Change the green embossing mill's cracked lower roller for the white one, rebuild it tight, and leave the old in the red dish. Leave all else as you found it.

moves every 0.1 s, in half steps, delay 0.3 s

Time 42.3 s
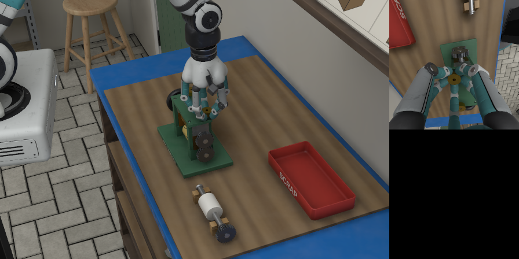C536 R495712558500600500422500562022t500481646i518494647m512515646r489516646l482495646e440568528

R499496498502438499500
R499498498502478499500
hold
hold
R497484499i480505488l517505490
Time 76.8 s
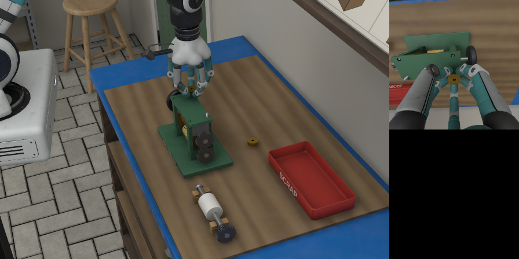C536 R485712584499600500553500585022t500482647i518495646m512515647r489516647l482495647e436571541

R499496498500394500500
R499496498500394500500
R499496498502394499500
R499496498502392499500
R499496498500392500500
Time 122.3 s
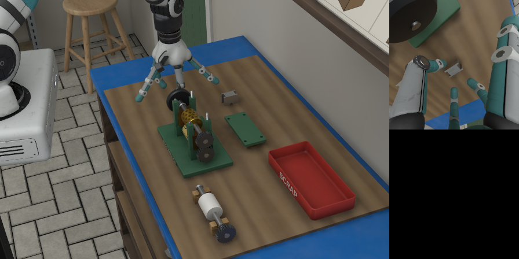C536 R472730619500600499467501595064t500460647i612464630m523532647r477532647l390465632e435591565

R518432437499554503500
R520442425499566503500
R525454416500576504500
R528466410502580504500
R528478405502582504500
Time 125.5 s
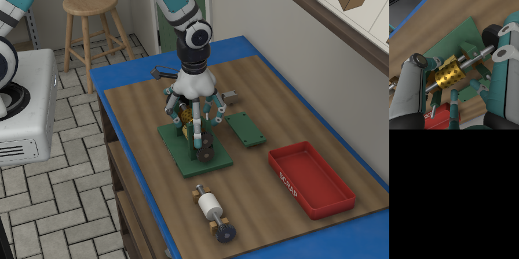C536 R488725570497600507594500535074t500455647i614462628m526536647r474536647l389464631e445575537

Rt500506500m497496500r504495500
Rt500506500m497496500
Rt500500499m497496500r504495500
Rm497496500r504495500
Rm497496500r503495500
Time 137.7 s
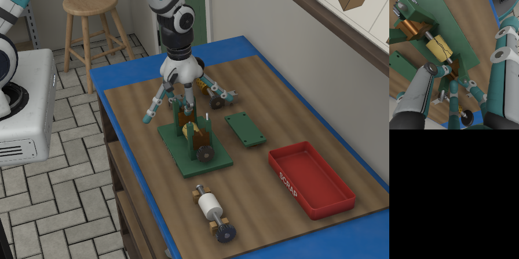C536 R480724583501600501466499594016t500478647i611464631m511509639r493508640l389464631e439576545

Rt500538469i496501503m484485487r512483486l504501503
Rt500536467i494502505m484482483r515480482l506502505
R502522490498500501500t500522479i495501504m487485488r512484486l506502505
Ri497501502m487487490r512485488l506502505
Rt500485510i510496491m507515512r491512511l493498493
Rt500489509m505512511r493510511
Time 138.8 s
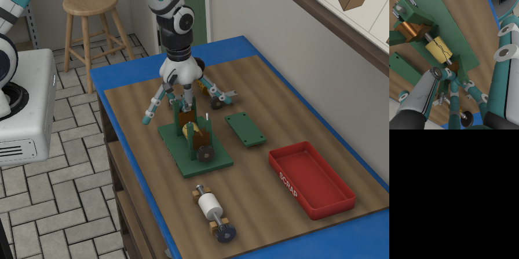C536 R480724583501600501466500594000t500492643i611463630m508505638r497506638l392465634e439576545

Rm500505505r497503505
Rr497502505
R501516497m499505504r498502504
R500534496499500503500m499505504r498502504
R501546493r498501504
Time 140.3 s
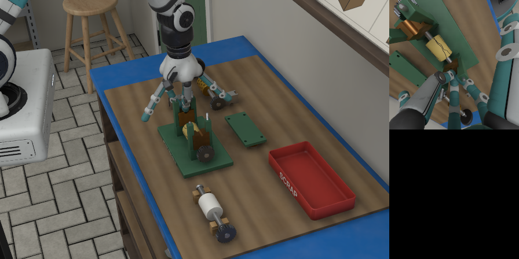C536 R480723584501600501466499594000t500491649i613463629m510503643r501500646l392465633e439576545

R504502500500500500500m495505504
hold
Rm494502502
Rm493501501
R501498497500500500500m492500502
R501500497m492499503
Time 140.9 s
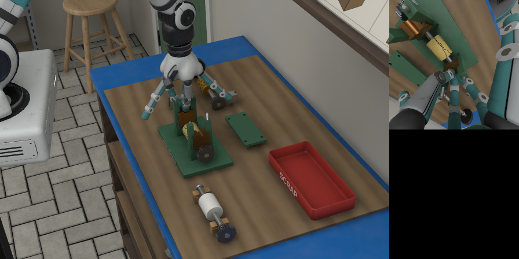C536 R480722584500600501466499594000t500490650i613463629m511504646r500501647l392465633e438575545

Rt500520488i498501502m487492494r507490494l496499497
Rt500530479i496502504m483486482r515480485l499499499
Rt500536470i494502505m479480473r521472475l501500501
Rt500537466i494502505m478479471r522470471l505501504
Rt500537463i494502505m477479471r523468468l506502505
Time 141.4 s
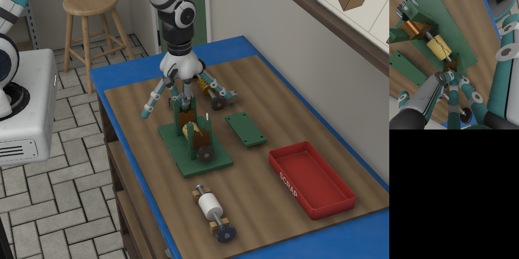C536 R480721584500600501466499594000t500493648i612463630m508501649r497503649l390465632e438575544

Rt500540456i494502505m475477466r525465460l506502505
R499498498t500538457i494502504r524465460l506502504
Ri494502504m476479468r524466461
Rt500535460i494502504m476480469r522465461l503501502
R496498497t500533461i493502504r521466462l505502503
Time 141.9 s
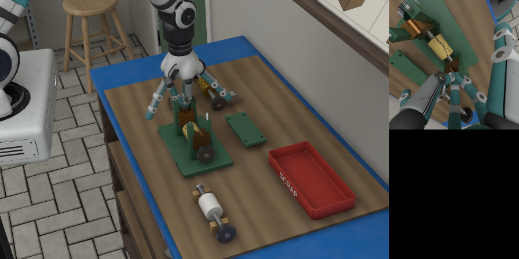C536 R481721584500600501466499594000t500496646i603467637m509498644r500505649l396466637e438575544

Ri493502504m477483472l506502504
Rt500519475i497501502m482490480r509470473l504501502
Rt500498494i507498496m493506497r500485489l495498496
Rt500469509i513496492m508526511r485509504l486496489
Rt500462511i517495488m515535514r469524508l483495487
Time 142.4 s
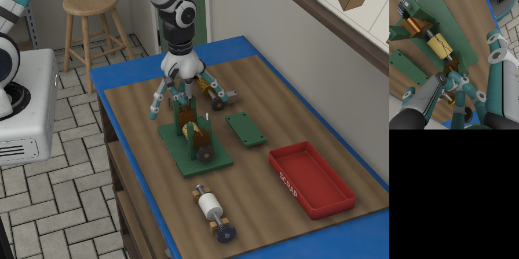C536 R481721584500600501466499594011t500509633i594470643m506487632r516505641l404469642e438575544

Rt500460514i513496490m515536514r472521509
Ri505498495m510526509r479517505
Rt500492502i503499497m503512503r490506501
Rt500500501i502499498m498504501r495501500
Rt500503500r498499499
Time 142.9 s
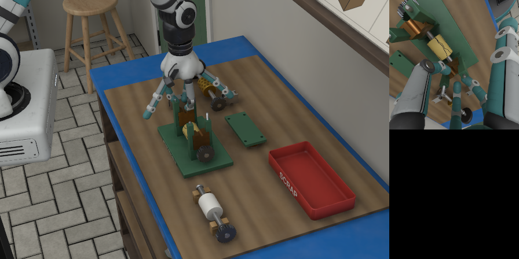C536 R480721584500600500466499594037t500471643i611464631m519517645r491523648l388464630e438575544

Rt500502501m498499500r499498499
Rm498499500
Rt500501501r500498500
Rt500501501r500499500
Rt500502501m499499500r500499500
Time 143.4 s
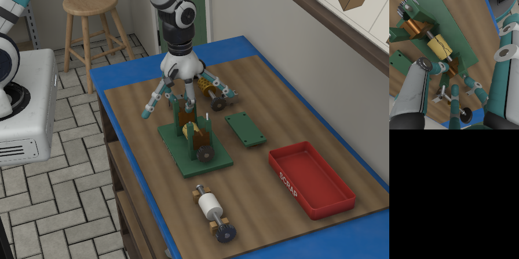C536 R480721584500600501466499594044t500470645i613463629m519524647r484525647l387463629e438575544

hold
Rr500499500
hold
Rm499500500
Rt500501500
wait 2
R498514492
R496524488
R497494490
R497452495
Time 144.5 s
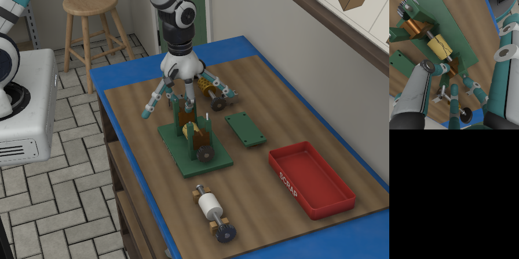C536 R481722584500600501466499594040t500473647i613463629m516523647r484523647l387463629e438575544

R496432497
R496436497
R499450498498500501500
R499466498
R500486500
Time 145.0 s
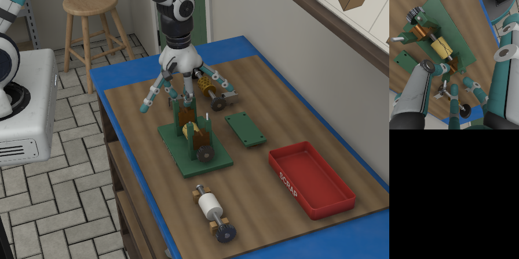C536 R480714583500600501466499594040t500473647i613463629m516523647r484523647l387463629e435571541

R499502498
hold
hold
hold
hold
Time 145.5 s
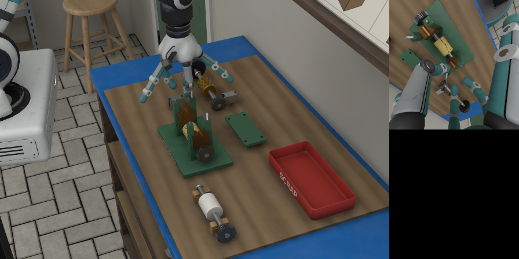C536 R480709583500600500466500594040t500473647i613463629m516523647r484523647l387463629e432568539

hold
R499512498t500501499m499499499r501498499
R499524498t500507497i498501502m496494497r504493497l502501502
R499538498t500501501i500500499m499498500r501498500l499500500
R499544498t500504498i499500501m497496498r503496498l501500501
R496550497t500513494i495501504m493490495r507490494l505501504
R496548497t500499501i501500499m501501501r499501501l500499500
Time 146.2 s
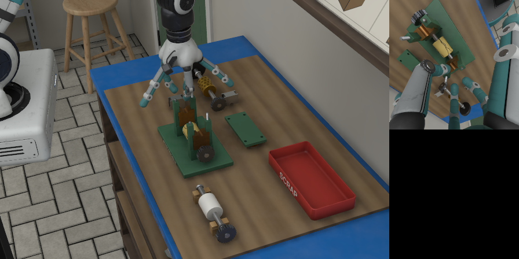C536 R480713583500600500466500594033t500476645i612464630m514520645r486520646l388464630e434569540

R498540496l498500499
R499530498l497499498
R499522498
R499516498
hold
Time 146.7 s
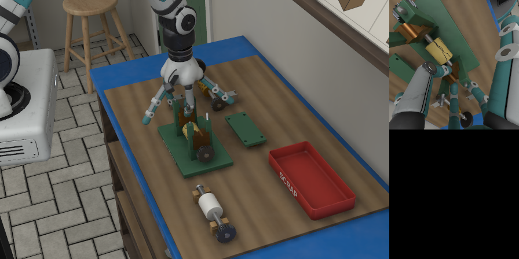C536 R480726583499600500466500594031t500477646i612464630m514519646r487519646l387463629e439577545

R498500496
R496498497t500502500m499499500r501498500
Rt500505500m497496500r503495500
Rt500505500
R499498498t500505500m497496500r504495500
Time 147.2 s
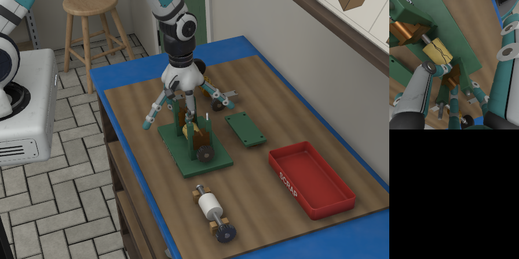C536 R480729582500600500466500594034t500475647i613464629m515520647r485520647l387463629e441579547

Rt500505500m497496500r504495500
Rt500500499m497496500r501499500
Rt500510495i499500501m495493496r505492495l501501501
Rt500527482i497501503m487481485r514479484l504502504
Rt500539467i494502505m480471472r521470471l506502505
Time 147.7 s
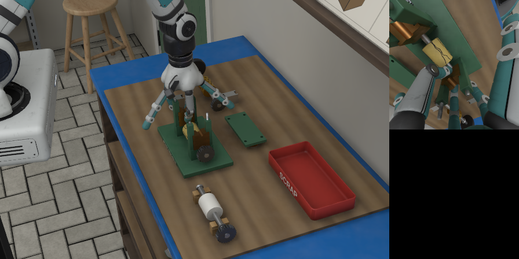C536 R480729583500600500466500594024t500480648i613464629m511516648r489516648l387463629e441579547

Rt500541462i494502505m481469470r520468468l506502505
Rt500540463i494502505m484469472r517468470l506502505
Rt500539464i494502505m484469473r516467471l506502505
Ri494502504m485469473l506502504
Ri494502504r515467471l506502504
Ri493502504l506502504
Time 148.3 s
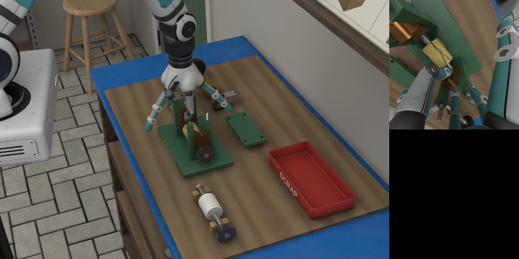C536 R480729582500600500466500594017t500483645i607466634m507515645r494515645l394466635e441579547

Ri493502504m486468473r515466471l507502504
Ri493502504r514466471
R499494498
R499492498i495501503m487468473l504501502
Ri495501503r513466471l504501502
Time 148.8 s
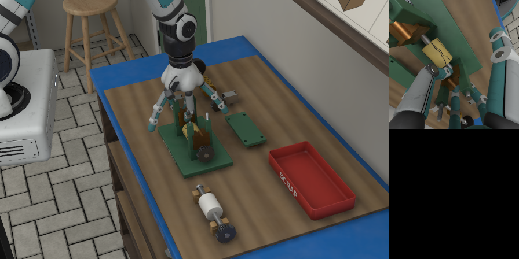C536 R480729582500600500466500594017t500483645i597469641m507514645r494514645l403469641e441579547

hold
Ri498501501m488468474r513466472l503501501
hold
R499484498r512465472
R499470498
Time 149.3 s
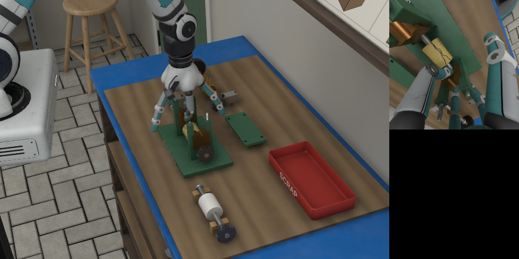C536 R480729583500600500466500594017t500483645i589471645m507514645r494514645l410471645e441579547

R499454498m489467474r511465472
R499444498
R499438498
R499428498m490467475r510465473
R499428498
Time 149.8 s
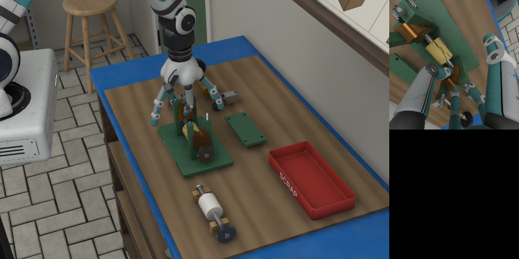C536 R480724583500600500466500594017t500482646i589471645m507514645r493514645l411471645e439576545

R499434498
R499442498m491467475r509465473
R497452499
R493478508m492468476
R486494521
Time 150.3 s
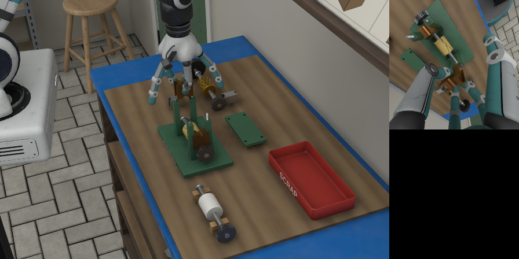C536 R480707583500600500466500594017t500482646i589471645m507514645r493514645l411471645e432567539

R477506534t500540463m493467476r508465474
R469516549
R459530561
R454540573m494468477r507465474
R452546578
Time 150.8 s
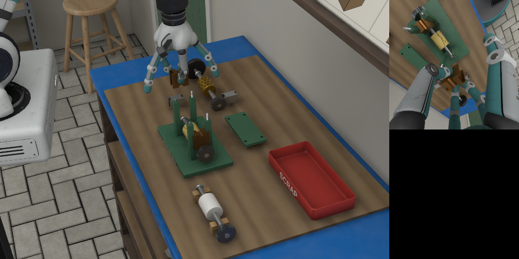C536 R477704589500600500466500594017t500482646i589471645m507513645r493513645l411471645e429566539

R451550581r506465474
R450554579
R451556576t500541463m495467477r505465475
R456556572503498501500
R460554563
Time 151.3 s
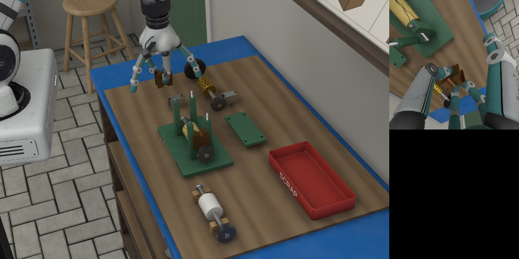C536 R465717610500600499466501594017t500482646i589471645m507513644r493513645l411471645e428575553

R467548550m496468478r504465475
R475542539
R484534526
R490528512m497467478
R496516502
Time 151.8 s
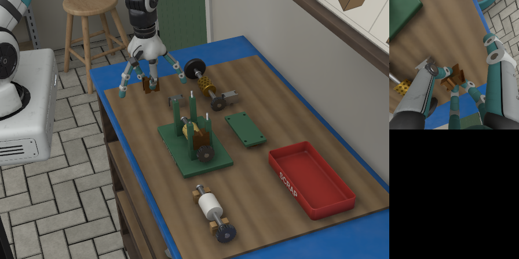C536 R454732627499600500465500594017t500481646i589471645m507513644r493513645l411471645e426589568

R497504499500500500500m498467479r503465476
R499498498
hold
hold
hold
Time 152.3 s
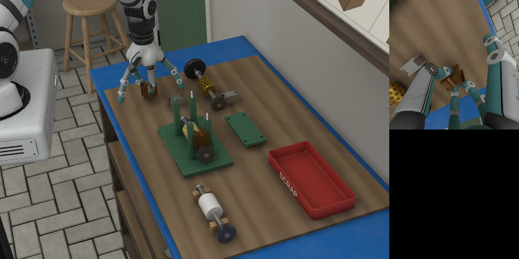C536 R453737630499600500465500594017t500481646i589471645m508513645r493513645l411471645e426595572

Rt500542462m499467478r502465476
R498498496
hold
hold
R499498498
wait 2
R497504499
R497512499499500498500
R497514499
R497510499t500535473m498474484r503472483
R497506499t500513493m498492496r502491496
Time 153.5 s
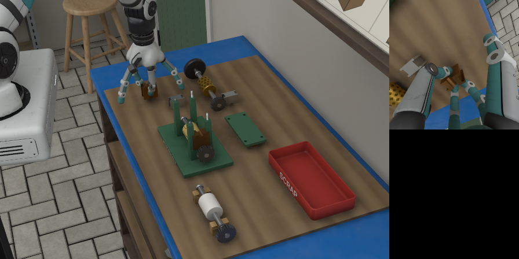C536 R453738630499600500465500594017t500481646i589471645m508513645r493512645l411471645e426596573

R496504497t500499500m501500500r499500500
Rm501500500r499500500
Rt500499500m501500500r499500500
Rm501500500r499500500
Rt500498499m502502499r498502499
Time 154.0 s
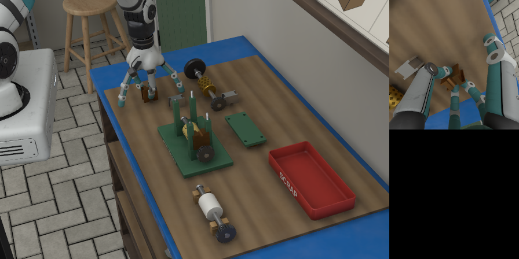C536 R453741631500600499465501594019t500480646i589471645m508514645r493514646l411471645e426598574

Rt500494499i508497496m507507500r493507500l492497496
Rt500491500i513496492m509509501r490510500l487496493
R499498498t500494501i513496492m506507502r493507501l487496492
Rt500499501i513496491l487496491
Ri510497493m501501501l489496492
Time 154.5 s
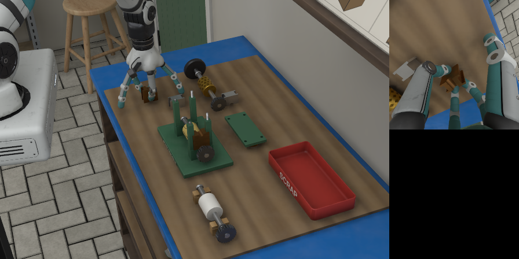C536 R452742630500600499465501594026t500476646i590471645m510516644r490516645l410471645e426598574

Ri508497494r500500501l492497494
Ri506498495l494498495
hold
hold
R499482498
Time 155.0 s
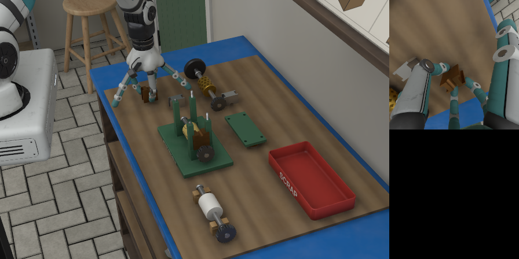C536 R453742630500600499465501594042t500471647i609465633m517523647r483523646l391464632e426598574

R498466496i501500499
R503454492
R505448484
R514444466
R525444447
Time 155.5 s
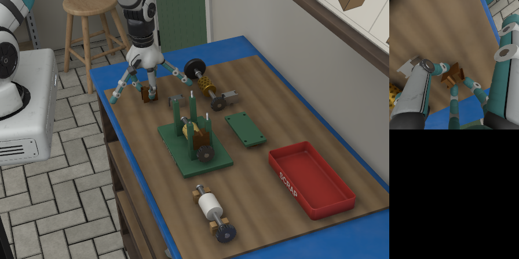C536 R453738630500600499465501594041t500471647i612463630m517523647r483523647l388463630e425596573

R536444428
R541446417
R544450409
R544454406
R546460405
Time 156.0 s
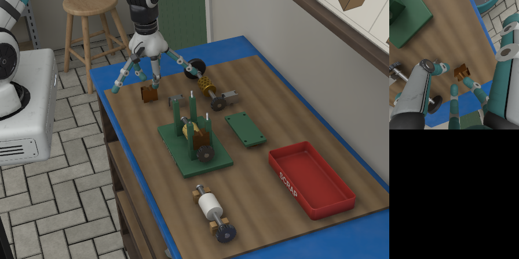C536 R458724620500600500465500594041t500471647i613463629m517523647r483523647l388463630e426583563

R546462405
R545466403
R547470402
R549474401
R547476402500500500500
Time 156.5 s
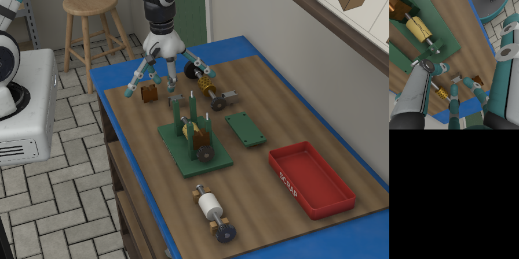C536 R471713594500600500465500594041t500471647i613463629m517523647r483523647l388463630e429570546

R542484410
R538490420
R530498435499502498500
R523504448
R514512466
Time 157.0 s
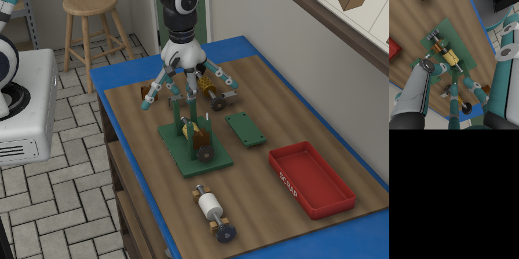C536 R484706569499600501465499594041t500471647i613463629m517523647r483523647l388463630e432564531

R508514480
R502508490
R498502496
hold
hold
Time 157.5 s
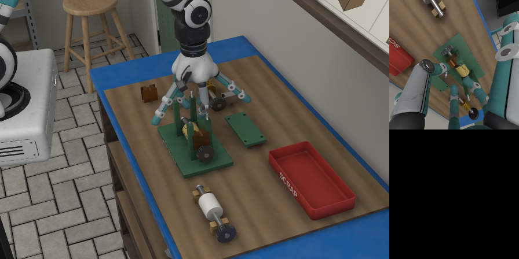C536 R490708557500600500466500594041t500471647i613463629m517523647r483523647l388463630e435565527

R499498498
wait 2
R499510498t500502500m499499500r501498500
R499524498t500504499m498497499r502497499
R499538498t500515493i496501504m492489494r508488494l503501502
R498546496t500501500i500499500m499498500r501499500l499500499
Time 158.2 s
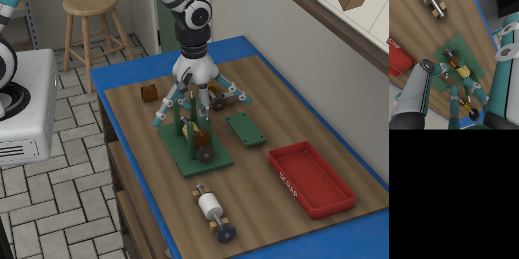C536 R490709557500600500466500594041t500471647i613463629m517523647r483523647l388463630e436565527

R498550496t500508496i498501502m496494497r504494497l502501501
R497548499t500494504i501500499m503504503r497504503l498499498
R497540499t500495502i501500499
R499532498t500494503r497504502
R498522496
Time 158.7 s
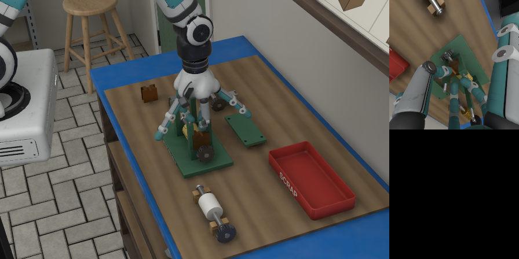C536 R490720557500600500466500594027t500479644i612463630m513517644r488517645l389464630e442571530

R498516496
hold
hold
hold
R497498499500498500500t500504500m498497500r502498500
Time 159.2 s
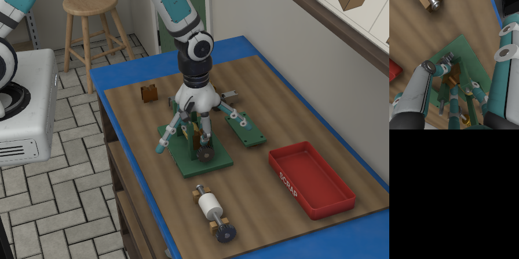C536 R490728557500600500466500594034t500475647i613463629m515520646r485520646l388463629e447576533

Rt500505500m497496500r503496500
Rt500505500
R499498498t500505500m497496500r503496500
Rt500505500m497496500r503496500
Rt500501499m499499499r500499499
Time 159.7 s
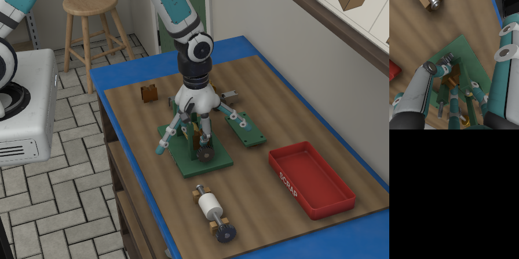C536 R490729557500600500465500594030t500478647i613463629m514519647r486519647l388463629e447576533

Rt500517489i497501502m491487491r509487491l502501503
Rt500532475i494502505m483475479r517476479l504502504
Rt500540463i494502505m479469470r521469470l506502505
Rt500539464i494502505m483470472r517470473l506502505
Rt500538465i494502505m484470473r515470474l506502505
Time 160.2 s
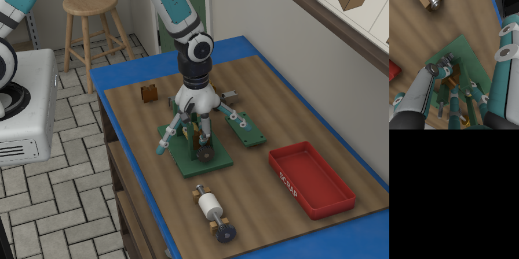C536 R490729557500600500465500594020t500482646i611464631m509515646r491515645l388463630e447576533

Ri494502504m485469474l506502505
Ri494502504m486469474l506502504
Ri494502504r514469475l506502504
Ri493502504l506502504
Ri493502504m487468474r513469475l507502504
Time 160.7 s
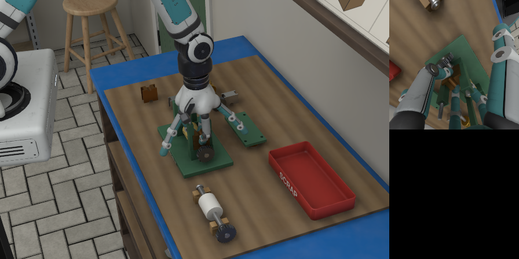C536 R490729557500600500465500594017t500483645i602467638m506515644r494515644l397466637e448576533

Ri493502504l506502504
R499494498i494502503r512468474l505502503
hold
hold
R499478498m488468474r511468475
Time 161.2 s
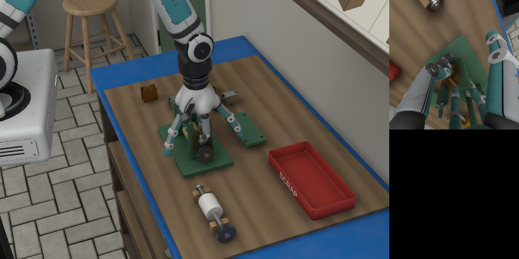C536 R490729557500600500465500594017t500483645i592470644m507515644r494515644l406469643e448576533

R499462498
R497448499t500539464m489468474
R499432498
R499430498
R499434498m490467475r510468476
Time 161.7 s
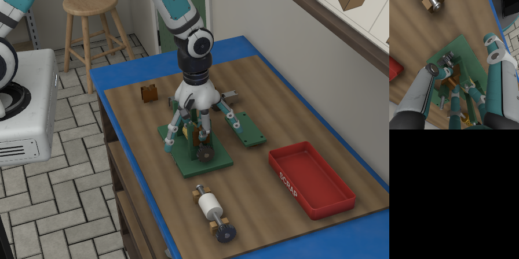C536 R490725557500600500465500594017t500483645i589471645m507515644r493515644l408470644e446574532

R499436498
R499436498r509468476
R498444501
R493466504t500538465m491467475r508467476
R487480518
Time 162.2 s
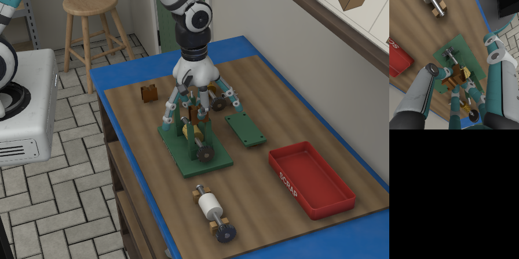C536 R490708557500600500465500594017t500483645i589471645m507515644r493515644l408470644e437566527

R479486533
R468492552m492467476r507467477
R460500567
R454508582
R448516589m493467476r506467477
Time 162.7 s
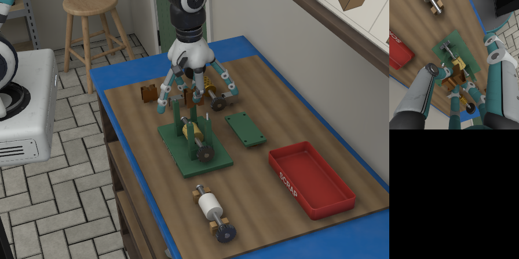C536 R487701563500600500465500594017t500483645i589471645m507514644r493514644l408470644e430562526

R446524592
R448530591
R448536589t500539464m494467476r505467477
R451542585
R454552582m495467477
